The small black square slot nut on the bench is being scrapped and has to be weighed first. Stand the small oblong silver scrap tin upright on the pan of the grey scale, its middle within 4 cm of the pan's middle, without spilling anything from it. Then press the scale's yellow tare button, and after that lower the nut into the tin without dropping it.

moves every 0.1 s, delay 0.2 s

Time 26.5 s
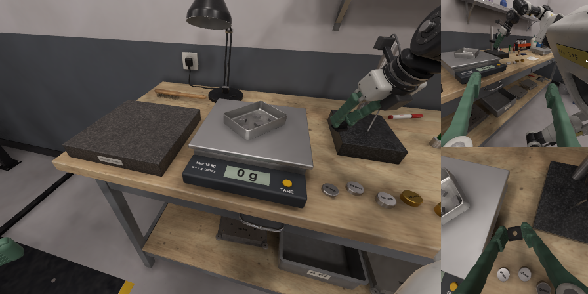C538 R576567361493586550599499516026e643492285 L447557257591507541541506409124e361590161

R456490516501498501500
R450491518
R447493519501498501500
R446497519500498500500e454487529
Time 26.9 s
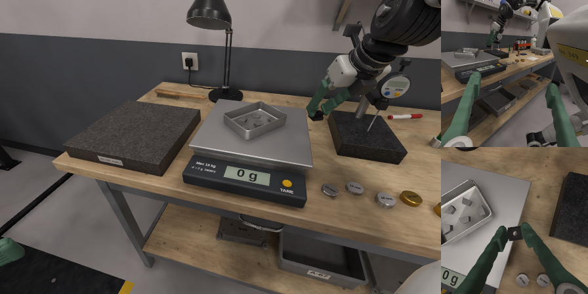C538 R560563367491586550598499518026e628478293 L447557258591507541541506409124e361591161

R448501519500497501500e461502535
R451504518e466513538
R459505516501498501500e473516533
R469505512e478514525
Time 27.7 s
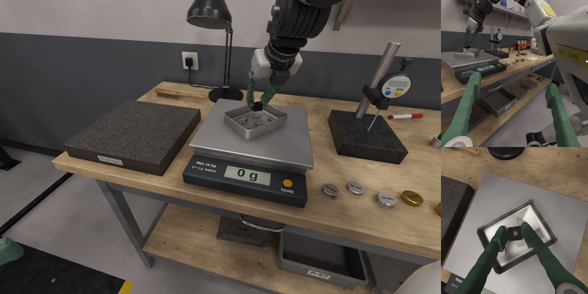C538 R523563380489586549597499523026e597476317 L448557257591507541541506409124e361590161

hold
hold
R500505500
R500511500
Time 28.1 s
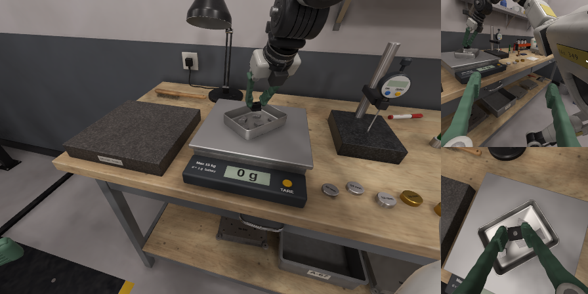C538 R523564380488586550597500523026e597477317 L447557257591507541541506409124e361590161

R500516500
R500518500
R501518499
R501515499
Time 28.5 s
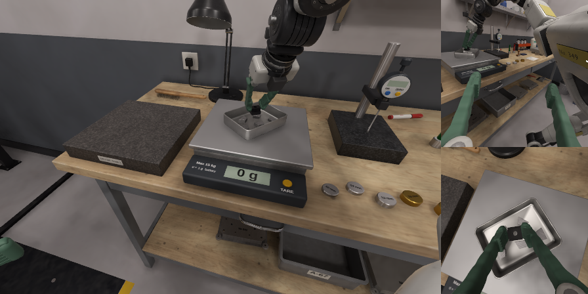C538 R523567381489586550597500523026e597478318 L447557257591507541541506409124e361591161

R500510499
R499506500500500500511
R499503500
R500501500
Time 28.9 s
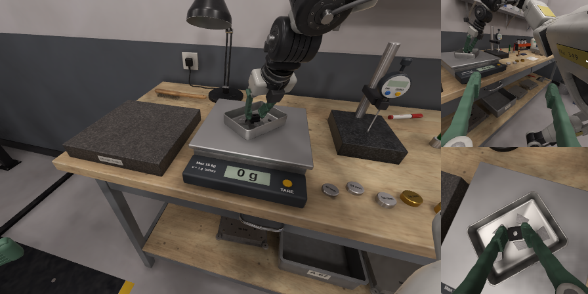C538 R523574380489586550597500523026e597481321 L447557257591507541541506409124e361591161

hold
hold
hold
hold
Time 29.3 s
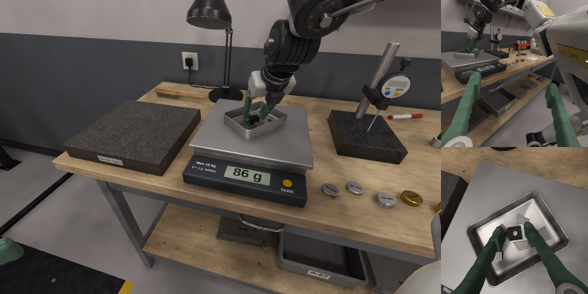C538 R523575380489586550597500523038e596481321 L447557257591507541541506409124e361591161

hold
R500494498
R501486496
R502477491
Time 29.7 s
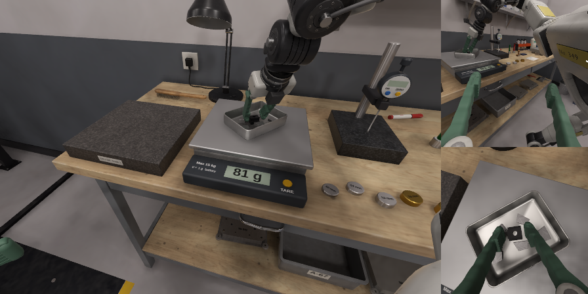C538 R523575380489586550597500523038e596481321 L447557257591507541541506409124e361591161

R503471487500500500540
R504465482500500500540
R506462478500500500540e511486481
R506462476500500500533
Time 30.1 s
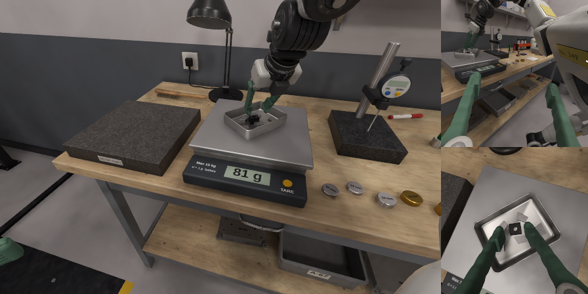C538 R523566377488586550597500523038e599477316 L447557257591507541541506409124e361591161

R506465477
R504472480499500499500
R503480486
R501490493
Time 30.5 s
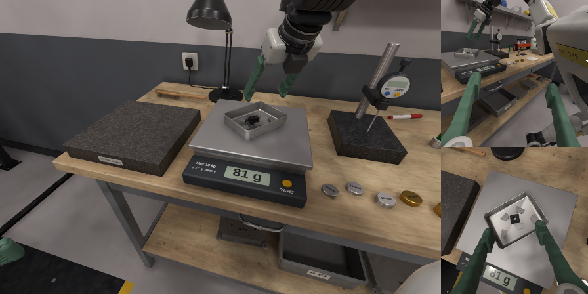C538 R526550367488585550597500523080e604471308 L447557258591507541541506409124e361591161

R501497498
hold
hold
hold
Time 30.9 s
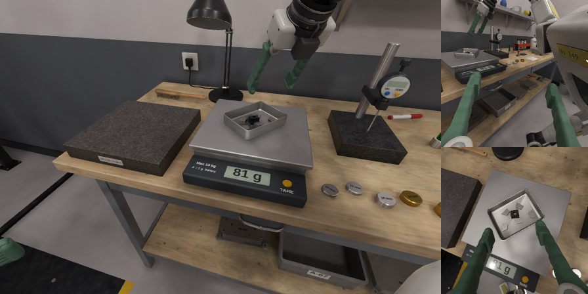C538 R527545363488586550597500523080e605469304 L447557258591507541541506409124e361591161

hold
hold
hold
hold
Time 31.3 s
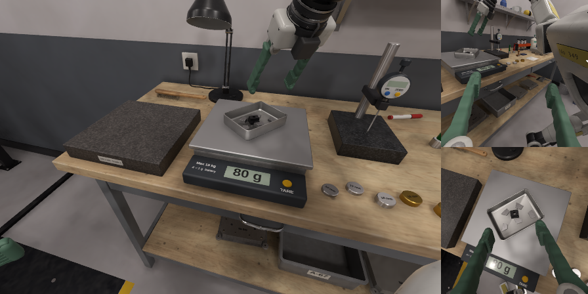C538 R527545363489586550597500523080e605469304 L447557258591507541541506409124e361591161

hold
hold
hold
hold
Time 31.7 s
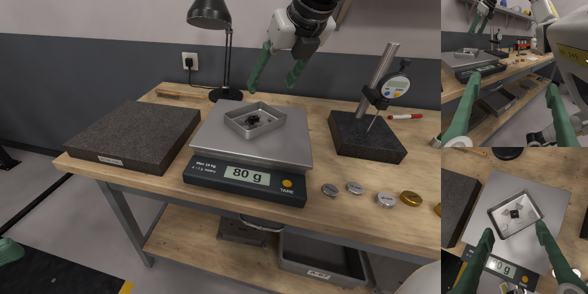C538 R527545363489586550597500523080e605469304 L447557258591507541541506409124e361591161

done
